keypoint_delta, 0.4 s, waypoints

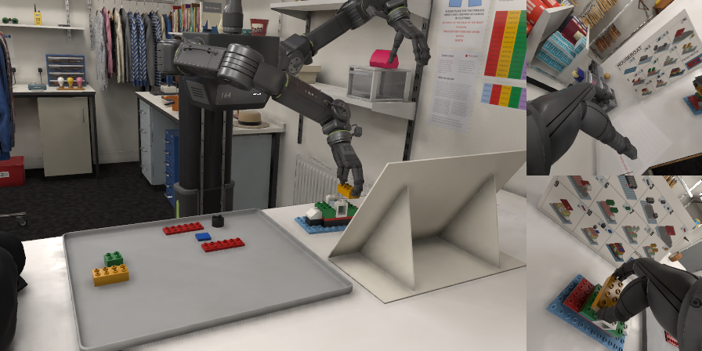R 245 370 1135, 0 100 0, 32 0 -95, 58, tips 13 6 105, 20 76 105, 6 76 105, -8 35 48, -18 34 43. L 405 47 1321, 0 100 0, -59 0 81, 81, tips 13 10 103, 18 -89 104, 3 -89 105, -11 -90 102, -24 -88 86. Base. Camera 471, 1 29 96, 100 -5 0

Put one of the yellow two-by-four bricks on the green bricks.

R501508502504499485497499513t502531494i499483500m500483498r500500500l500500500 B500500500
